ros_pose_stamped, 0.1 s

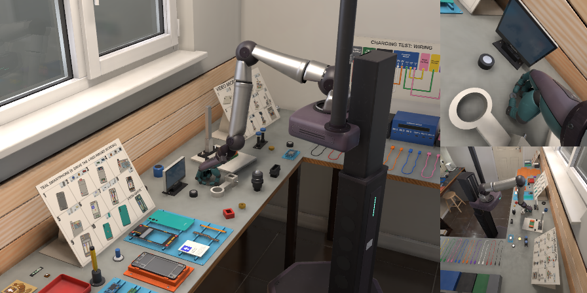R 449 283 -4, 0 0 -100, 87 49 0, 5, tips 18 31 106, 18 60 108, 6 43 72, -10 40 64, -21 39 58. Base. Camera -903 1639 1053, 62 -66 -42, -73 -68 -1
pose: {position: {x: 0.4488, y: 0.2835, z: -0.0038}, orientation: {x: -0.504, y: -0.864, z: -0.001, w: 0.002}}
gripper: {position: 0.0053}
thumb: {thumb_x: 0.0179, thumb_y: 0.0314, thumb_z: 0.1060}
index: {index_x: 0.0183, index_y: 0.0599, index_z: 0.1076}
middle: {middle_x: 0.0064, middle_y: 0.0434, middle_z: 0.0723}
ring: {ring_x: -0.0097, ring_y: 0.0401, ring_z: 0.0640}
little: {little_x: -0.0212, little_y: 0.0391, little_z: 0.0577}
base: {forward: 0.0000, left: 0.0000, turn_left: 0.000}

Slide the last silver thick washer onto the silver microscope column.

pose: {position: {x: 0.4489, y: 0.2836, z: -0.0042}, orientation: {x: -0.504, y: -0.864, z: -0.001, w: 0.001}}
gripper: {position: 0.0000}
thumb: {thumb_x: 0.0175, thumb_y: 0.0353, thumb_z: 0.1052}
index: {index_x: 0.0191, index_y: 0.0538, index_z: 0.1059}
middle: {middle_x: 0.0064, middle_y: 0.0434, middle_z: 0.0695}
ring: {ring_x: -0.0098, ring_y: 0.0401, ring_z: 0.0611}
little: {little_x: -0.0206, little_y: 0.0390, little_z: 0.0564}
